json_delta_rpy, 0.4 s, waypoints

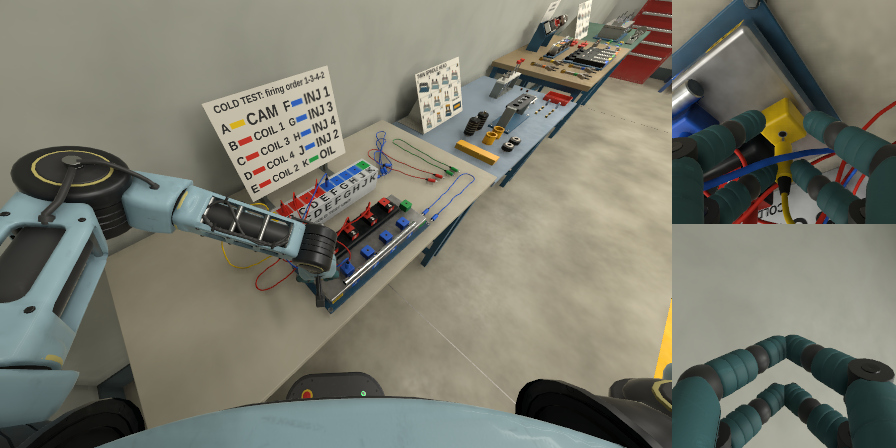R 395 -172 1544, 51 60 62, -1 -71 70, 0, tips 19 -3 129, 19 6 130, -19 5 130, -19 -5 130. L 391 34 921, 27 4 -96, -8 100 2, 23, tips 19 20 131, 19 -19 131, -19 -11 130, -19 12 130. Base. Head -2 52. Camera 128 -4 1462, 61 -2 -79, -4 -100 0

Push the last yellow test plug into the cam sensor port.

{"right": {"position": {"x": 0.1, "y": 0.0, "z": 0.0}, "thumb": {"thumb_x": 0.0, "thumb_y": 25.7, "thumb_z": -18.1}, "index": {"index_x": 0.0, "index_y": -39.7, "index_z": -33.8}, "middle": {"middle_x": 0.0, "middle_y": -38.2, "middle_z": -33.8}, "ring": {"ring_x": 0.0, "ring_y": 38.2, "ring_z": -33.7}}, "left": {"position": {"x": -3.1, "y": -0.3, "z": -3.1}, "rotation": {"roll": -0.2, "pitch": 0.5, "yaw": 0.1}, "grip": 0.21, "thumb": {"thumb_x": 0.0, "thumb_y": 0.1, "thumb_z": 0.0}, "index": {"index_x": 0.0, "index_y": -0.4, "index_z": 0.1}, "middle": {"middle_x": 0.0, "middle_y": 39.4, "middle_z": -30.3}, "ring": {"ring_x": 0.0, "ring_y": -40.1, "ring_z": -30.6}}, "base": {"forward": 0.4, "left": 0.2, "turn_left": 0.0}, "head": {"pan": 0.1, "tilt": 0.0}}
